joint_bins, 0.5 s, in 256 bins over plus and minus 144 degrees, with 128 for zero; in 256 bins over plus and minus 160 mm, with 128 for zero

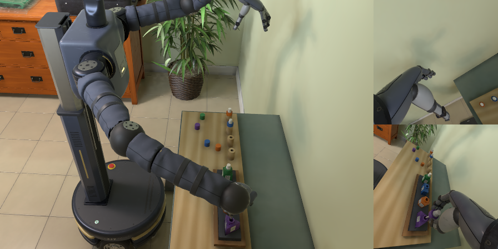R joints 95 63 -111 40 142 -83 -96, 537 -553 160, 0 0 -100, 40 92 0, 20, tips 14 30 124, 23 65 125, 6 65 125, -10 43 55, -22 42 51. L joints 99 15 -54 75 55 -106 46, 625 76 450, 0 0 -100, -100 0 0, 96, tips 15 12 123, 21 -106 124, 4 -106 125, -13 -107 122, -28 -104 102. Torso joints 693. Base. Camera 399 -1105 985, -1 75 -66, 100 3 2

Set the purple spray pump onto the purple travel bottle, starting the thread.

124 127 130 126 130 129 125 14 128 128 128 128 129 128 128 128 128 128 128 128 128 128 128 128 128 128 128 128 128 128 255 128 128 128 128 128 128 128 128 128 128 128 128 128 128 128 128 128 128 128
